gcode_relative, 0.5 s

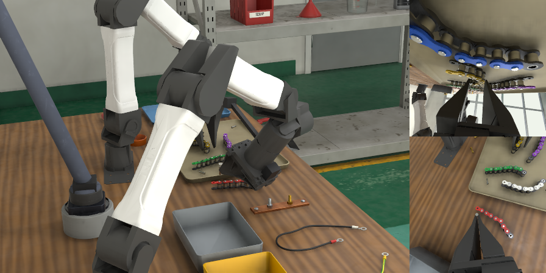R 284 102 857, -39 46 -79, 78 62 -2, 3. L 279 349 820, 22 -65 -73, 95 31 1, 30. Camera 98 -1217 1422, 10 93 -35, 99 -12 -3

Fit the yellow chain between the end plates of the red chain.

T1 G91 G1 X-2.4 Y-0.8 Z6.5 A1.7 B-0.7 C0.0 S0.0
T2 G91 G1 X0.1 Y0.0 Z-0.7 A0.1 B-0.1 C0.0 S30.0
